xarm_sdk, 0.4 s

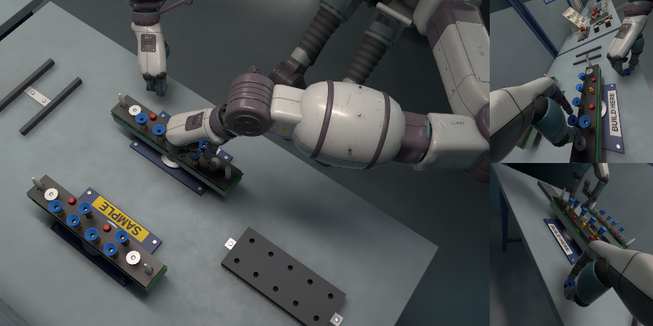R 632 -186 26, 0 -1 -100, 80 61 -1, 6, tips 21 39 153, 24 76 155, 9 55 79. L 762 49 129, 1 1 -100, -58 82 0, 18, tips 21 -31 153, 22 -86 155, 9 -53 89. Base. Camera 1088 428 1058, -36 -27 -89, -63 78 2
right.set_servo_cartesian([632.3, -186.2, 25.9, -179.7, 0.3, 127.2])
right.set_gripper_position(44)
right.move_thumb(21.3, 38.7, 152.9)
right.move_index(23.6, 75.8, 155.0)
right.move_middle(9.0, 54.8, 78.9)
left.set_servo_cartesian([761.7, 49.1, 128.6, 179.9, 1.0, -144.6])
left.set_gripper_position(128)
left.move_thumb(21.3, -31.0, 153.3)
left.move_index(22.4, -85.7, 155.2)
left.move_middle(8.7, -53.1, 88.6)
base.move(0.0, 0.0, 0.0)

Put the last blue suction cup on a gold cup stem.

right.set_servo_cartesian([632.3, -186.3, 26.3, -179.7, 0.3, 127.2])
right.set_gripper_position(0)
right.move_thumb(22.5, 48.0, 151.3)
right.move_index(24.8, 67.1, 152.8)
right.move_middle(9.0, 56.4, 78.5)
left.set_servo_cartesian([760.6, 48.7, 148.3, 179.4, 1.5, -144.6])
left.set_gripper_position(9)
left.move_thumb(21.4, -44.3, 153.3)
left.move_index(23.4, -75.1, 155.3)
left.move_middle(8.7, -53.9, 93.0)
